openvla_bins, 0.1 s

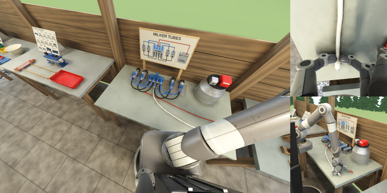R 596 342 799, 13 53 84, 43 -79 43, 2, tips 0 -16 157, 30 117 163, 0 9 159, -30 116 164. Base. Head 2 56. Camera 863, 0 -56 -83

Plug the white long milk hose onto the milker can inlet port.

128 123 121 128 128 128 0 128 125 130 128 126 129 128 131 131 128 126 129 128 128 128 128 128
